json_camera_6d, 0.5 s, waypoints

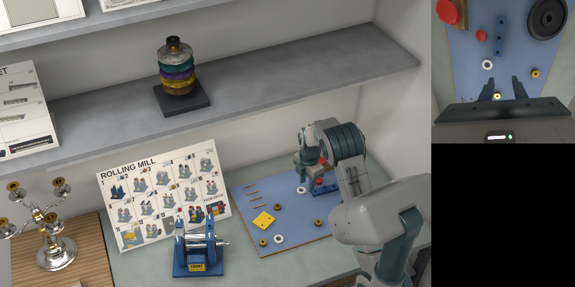R 327 145 1735, 7 73 68, 50 56 -66, 39. Base. Camera 1417, -6 -73 -68
{"arm": {"position": [0.327, 0.145, 1.735], "rotation": [0.864, -0.382, 0.329, 0.499, 0.561, -0.660], "gripper": 0.039}, "base": [0.000, 0.000, 0.000]}

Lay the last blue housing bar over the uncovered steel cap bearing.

{"arm": {"position": [0.408, 0.136, 1.795], "rotation": [0.959, -0.233, 0.164, 0.278, 0.641, -0.716], "gripper": 0.039}, "base": [0.000, 0.000, 0.000]}
